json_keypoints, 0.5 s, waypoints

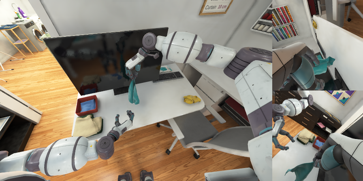R 617 -30 648, 0 0 -100, -18 98 0, 0, tips 21 52 153, 30 63 155, 10 60 154. L 430 61 445, 93 18 -33, -19 98 1, 55, tips 21 -20 153, 30 -96 155, 6 -96 154. Base. Head -5 48. Camera 104 -7 1073, 67 -6 -74, -9 -100 0
{"right": {"points": [617.9, -30.6, 768.5, 619.2, -40.3, 648.4, 615.6, -20.6, 648.5], "thumb": [20.7, 51.9, 153.5], "index": [30.2, 62.8, 155.0], "middle": [10.0, 59.7, 154.1]}, "left": {"points": [318.6, 40.1, 484.9, 422.8, 98.4, 445.3, 436.8, 24.3, 444.8], "thumb": [20.9, -20.1, 152.9], "index": [30.1, -95.7, 154.6], "middle": [6.1, -96.2, 154.5]}, "base": [0.0, 0.0, 0.000], "head": [-0.086, 0.836]}

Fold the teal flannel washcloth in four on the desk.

{"right": {"points": [617.8, -30.9, 769.4, 619.1, -40.6, 649.4, 615.5, -20.9, 649.5], "thumb": [25.7, 87.1, 136.8], "index": [27.9, 36.8, 142.3], "middle": [6.8, 49.0, 147.7]}, "left": {"points": [318.2, 39.8, 485.9, 421.8, 98.4, 445.2, 436.4, 24.4, 445.7], "thumb": [21.0, -19.8, 152.9], "index": [30.1, -95.2, 154.6], "middle": [6.1, -96.3, 154.5]}, "base": [-0.2, 0.2, 0.000]}
